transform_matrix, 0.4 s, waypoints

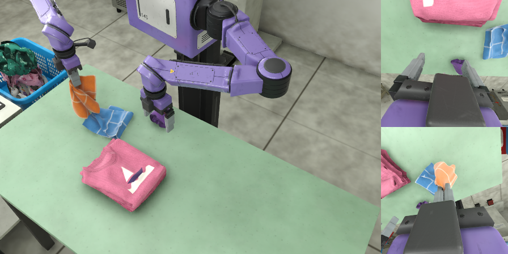R 452 -92 997, 0 0 -100, -20 -98 0, 6. L 368 232 962, 0 0 -100, -2 -100 0, 94. Base. Camera 878 828 1835, -48 -43 -76, -66 75 0
right matrix: 0.980 -0.197 -0.004 0.452 -0.197 -0.980 0.001 -0.092 -0.004 0.000 -1.000 0.997; gripper: 0.006
left matrix: 1.000 -0.023 -0.003 0.368 -0.023 -1.000 0.000 0.232 -0.003 0.000 -1.000 0.962; gripper: 0.094
base: 0.000 0.000 0.000

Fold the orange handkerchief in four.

right matrix: 0.981 -0.196 -0.003 0.452 -0.196 -0.981 0.002 -0.092 -0.003 -0.001 -1.000 0.997; gripper: 0.001
left matrix: 1.000 -0.023 -0.003 0.367 -0.023 -1.000 0.000 0.231 -0.003 0.000 -1.000 0.962
